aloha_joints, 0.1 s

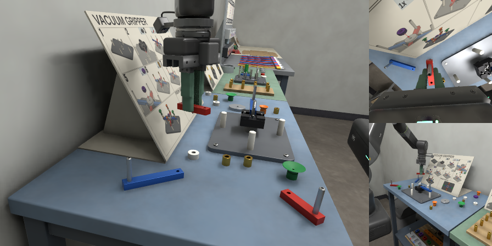R joints -31 44 75 4 64 51, 554 240 111, -6 3 -100, -37 -93 -1, 15. Torso joints 469. Camera 426 703 257, 27 -89 -36, -95 -31 5
[-0.546, 0.766, 1.301, 0.067, 1.109, 0.896, 0.14, 0.469]

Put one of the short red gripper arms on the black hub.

[-0.492, 0.704, 1.433, 0.034, 1.040, 0.716, 0.07, 0.469]
